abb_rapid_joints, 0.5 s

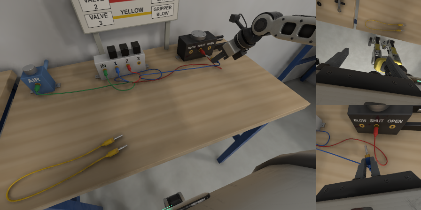R joints 90 76 -102 86 98 -45 -13, 526 -441 79, 51 18 -84, 33 -95 0, 13. L joints 25 123 23 129 -33 102 -135, 199 277 351, 0 0 -100, 0 -100 0, 110. Torso joints 417. Base. Head -20 52. Camera 111 -26 433, 58 -21 -78, -34 -94 0
T_ROB_R: MoveAbsJ [89.8,76.4,-102.2,86.4,97.9,-45.2,-12.7], vmax, fine, tool0;
T_ROB_R: g_MoveTo 13.4;
T_ROB_L: MoveAbsJ [24.8,123.2,22.8,129.3,-33.4,102.3,-134.7], vmax, fine, tool0;
T_ROB_L: g_MoveTo 110.0;
Set_torso [416.8];
Set_base [0.0,0.0,0.0];
Set_head [-20.1,51.5];

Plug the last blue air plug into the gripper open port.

T_ROB_R: MoveAbsJ [90.5,68.3,-106.6,74.9,89.7,-41.9,8.3], vmax, fine, tool0;
T_ROB_R: g_MoveTo 0.0;
T_ROB_L: MoveAbsJ [24.9,123.2,22.9,129.2,-33.3,102.4,-134.7], vmax, fine, tool0;
